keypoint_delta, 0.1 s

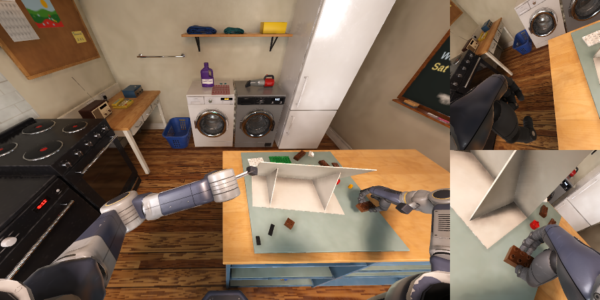R 616 610 331, 0 100 0, -21 0 98, 25, tips 15 27 124, 23 67 125, 5 67 125, -10 42 56, -22 42 51. L -23 507 333, 7 100 4, 43 0 -90, 20, tips 16 -21 107, 17 -69 108, 6 -43 75, -10 -40 66, -21 -39 59. Base. Camera 1555, 0 66 75, 100 0 0

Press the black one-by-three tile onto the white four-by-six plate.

R500500500497501514503501485t504539482i498478492m500481492r500500500l501499501 L538526481509499503496499506t500504500i500501500m500500499r500500499l500500500 B500500500
